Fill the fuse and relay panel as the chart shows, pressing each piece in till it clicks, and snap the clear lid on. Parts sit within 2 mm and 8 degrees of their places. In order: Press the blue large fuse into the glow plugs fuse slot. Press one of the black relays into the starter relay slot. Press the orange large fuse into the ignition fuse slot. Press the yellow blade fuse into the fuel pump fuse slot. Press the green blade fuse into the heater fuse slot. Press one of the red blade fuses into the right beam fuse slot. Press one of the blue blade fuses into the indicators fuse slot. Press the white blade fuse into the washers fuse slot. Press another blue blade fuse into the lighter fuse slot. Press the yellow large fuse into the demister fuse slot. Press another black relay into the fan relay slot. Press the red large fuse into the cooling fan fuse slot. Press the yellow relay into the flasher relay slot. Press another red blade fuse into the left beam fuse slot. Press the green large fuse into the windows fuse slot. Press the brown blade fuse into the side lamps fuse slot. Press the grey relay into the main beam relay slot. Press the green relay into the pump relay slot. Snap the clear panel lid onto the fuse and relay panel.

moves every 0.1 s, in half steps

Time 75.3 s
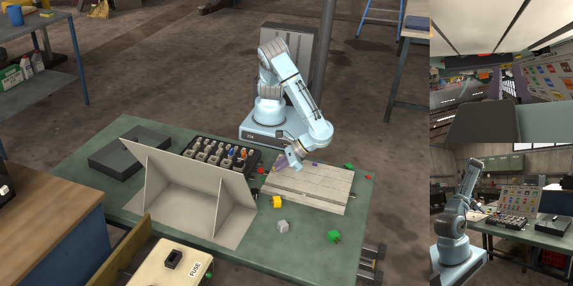C534 R553723545429571497504500400018e552635592

R475474549501512464500
R471474558499514464500e421456569
R466476568499514464500
R459478575499514464500
R452480580499512465500e448452603
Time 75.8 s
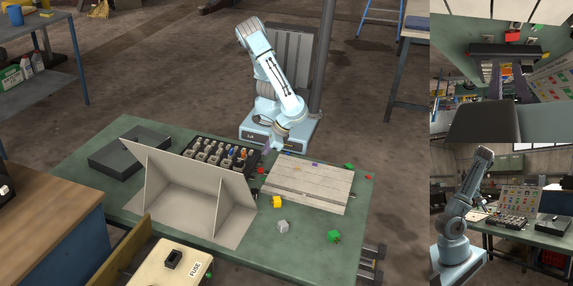C534 R543717562456590503492500400018e533623612

R445482581499512465500e480444610
R444488577499512467500e506446606
R439490572497512469500e518452596
R431494567497512469500e516464583
R426496560495512467500e506476566
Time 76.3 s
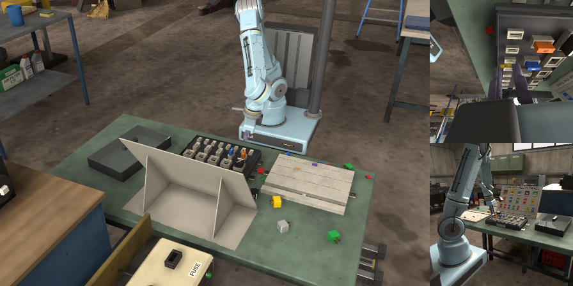C534 R527714582485599504482501402018e533610639

R422500549495512467500e484490552
R419502543493512467500
R420506533493512467500
R423508525491512466500
R428510520491512464500
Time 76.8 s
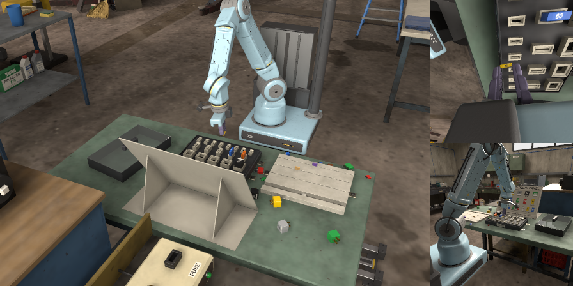C534 R505715592516599496472501404018e520612651

R437512515491512466500
R444514510489512466500
R455514505489512466500
R463516505489512466500
R469516503489512468500
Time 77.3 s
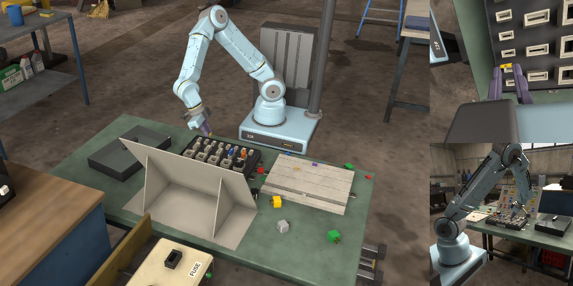C534 R492719594545588483462502408018e498625661

R477514503491508478500
R488508502494506487500
hold
hold
R500500498500500500500
hold
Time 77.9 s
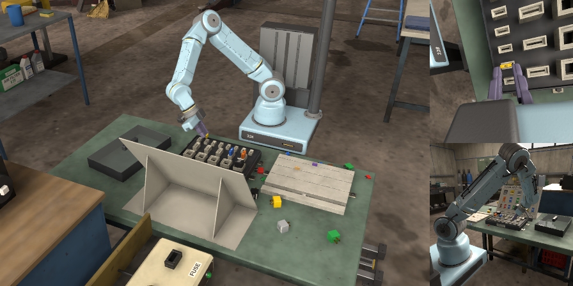C534 R490721594552583478459502409018e492631665

R500502500
R498510500
R496516499498500502500
R498516500
R500512500
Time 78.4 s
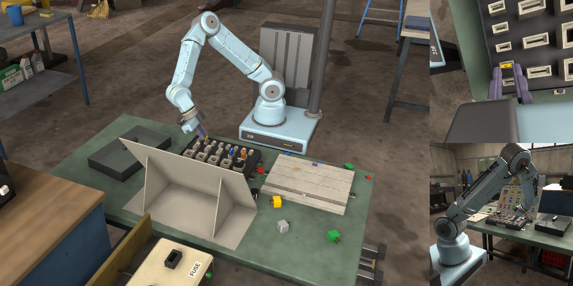C534 R490723594551583477459501409018e490632665

R500510500
R500510500
R502514500
R502520500
R502520500
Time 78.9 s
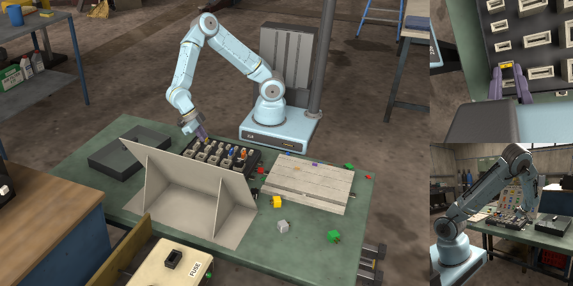C534 R489725594552582477459500409018e489633665

R502520498
R502514498
R502506500
R502504500
hold
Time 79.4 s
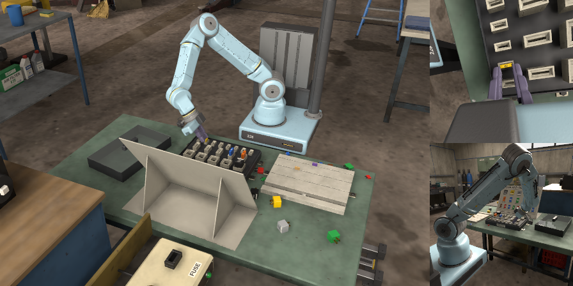C534 R489726594551583477458500409018e489634665

hold
R502504500502500500510
R502504500502500500508
R500504498
hold
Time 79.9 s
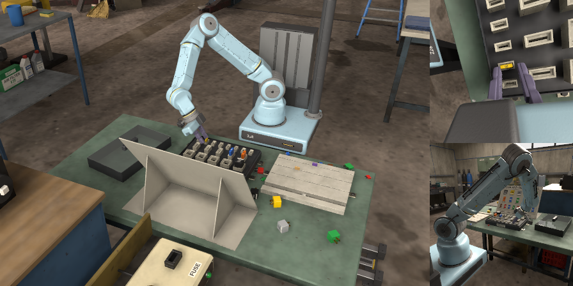C534 R490726594551583478458501409026e489634664

R500500500
R502496500
R502486502
R500472502
R502464498501504506497
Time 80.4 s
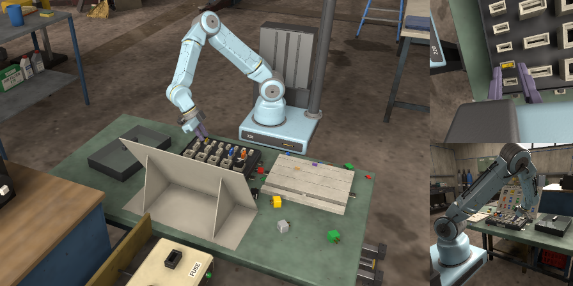C534 R490722595551583478458501409026e491632665

R507460495506510515500
R518460485513514524500
R530460472516516529500
R547468456514516526500
R559476444513514522500
